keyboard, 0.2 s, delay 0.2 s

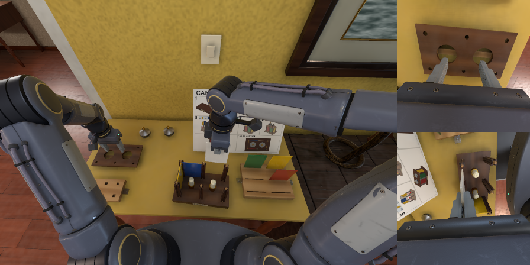R 62 473 306, 0 100 0, -11 0 -99, 2. L -380 655 427, 0 100 0, -100 0 4, 60. Base. Camera 1528, 0 78 62, 100 0 0

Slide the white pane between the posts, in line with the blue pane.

R> a1 f9 x2
